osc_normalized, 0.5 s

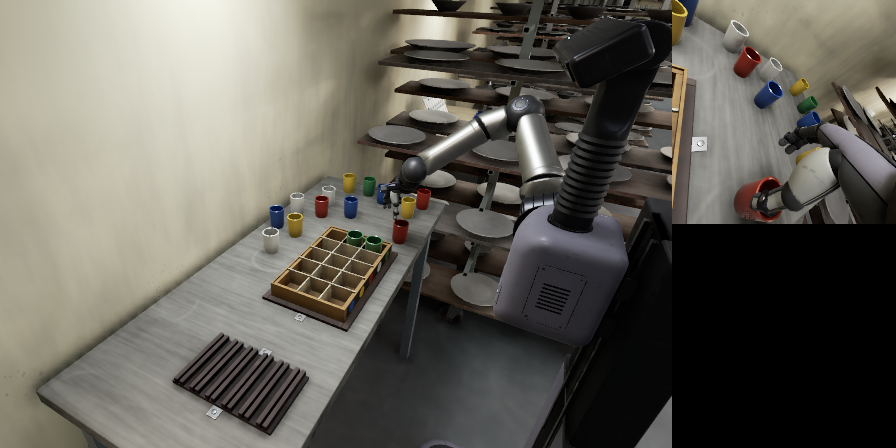R 478 -358 111, 1 1 -100, 64 -77 -1, 63, tips 12 1 105, 20 77 106, 5 77 106, -9 34 55. Base. Camera 145 703 696, 38 -77 -50, -89 -46 4

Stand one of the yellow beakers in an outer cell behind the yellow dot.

[-0.009, -0.698, -0.002, -0.011, 0.013, -0.164, -0.57, 0.000, 0.000, 0.000, 0.000, 0.000, 0.000, 0.000, 0.000, 0.000, 0.000, 0.000, 0.000, 0.000, 0.000, 0.000]
